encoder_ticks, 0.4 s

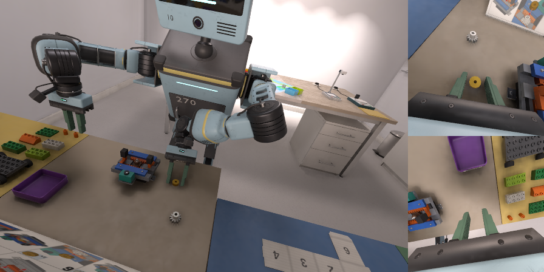R joints 133 69 -91 119 95 -94 51, 454 -333 139, 1 0 -100, 0 -100 0, 28. L joints 128 4 -121 124 -142 95 -45, 454 22 16, 74 7 -67, 9 -100 0, 40. Torso joints 271. Base. Camera 923 127 514, -85 -7 -52, -18 97 17
3566,2828,1011,3401,3133,980,2624,28,3508,2098,668,3455,433,3131,1536,40,271,0,0,2048

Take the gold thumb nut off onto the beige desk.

3566,2828,1011,3401,3133,980,2624,28,3521,2147,720,3440,532,3050,1459,40,271,0,0,2048
